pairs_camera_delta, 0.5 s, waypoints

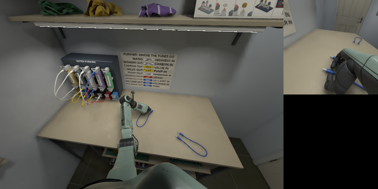R 30 143 953, 18 35 92, 92 27 -28, 11, tips 22 35 129, 24 78 131, 8 53 89, -14 48 80. Base. Head -54 43. Camera 756, 0 -73 -68

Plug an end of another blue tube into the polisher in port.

position x=+0 y=+4 z=+4 rotation rx=+0.1 ry=+0.0 rz=+0.0 grip=-2 thumb thumb_x=+0 thumb_y=+2 thumb_z=+0 index index_x=+0 index_y=-3 index_z=+1 middle middle_x=+0 middle_y=+0 middle_z=+0 ring ring_x=+0 ring_y=+0 ring_z=+0 | base forward=+0 left=+0 turn_left=+0.0
